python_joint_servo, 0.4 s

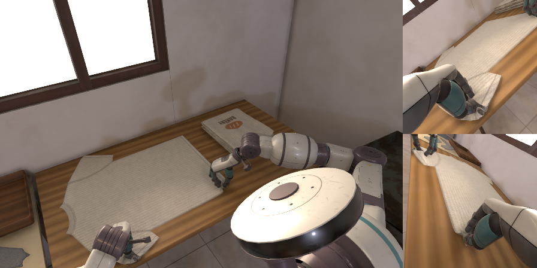R joints 104 64 -69 118 77 -59 7, 693 -210 22, 0 0 -100, 70 71 0, 7, tips 21 44 154, 30 70 155, 6 72 155. L joints 60 61 -20 136 51 -84 38, 603 266 21, 1 0 -100, -98 22 -1, 13, tips 21 -38 153, 30 -71 155, 6 -72 154. Torso joints 281. Base. Camera -66 318 962, 71 -40 -58, -52 -86 -3
right.servo_j([1.807, 1.119, -1.198, 2.053, 1.351, -1.022, 0.121])
right.gripper.move(0.007)
right.move_thumb(0.021, 0.044, 0.154)
right.move_index(0.030, 0.070, 0.155)
right.move_middle(0.006, 0.072, 0.155)
left.servo_j([1.043, 1.068, -0.356, 2.378, 0.894, -1.463, 0.666])
left.gripper.move(0.013)
left.move_thumb(0.021, -0.038, 0.153)
left.move_index(0.030, -0.071, 0.155)
left.move_middle(0.006, -0.072, 0.154)
torso.move(0.281)
base.move(0.000, 0.000, 0.000)

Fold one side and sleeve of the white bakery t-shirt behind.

right.servo_j([1.807, 1.108, -1.200, 2.044, 1.347, -1.024, 0.122])
right.gripper.move(0.000)
right.move_thumb(0.021, 0.052, 0.154)
right.move_index(0.030, 0.060, 0.154)
right.move_middle(0.006, 0.065, 0.155)
left.servo_j([1.050, 1.056, -0.367, 2.365, 0.886, -1.464, 0.659])
left.gripper.move(0.000)
left.move_thumb(0.021, -0.047, 0.153)
left.move_index(0.030, -0.061, 0.155)
left.move_middle(0.006, -0.064, 0.155)
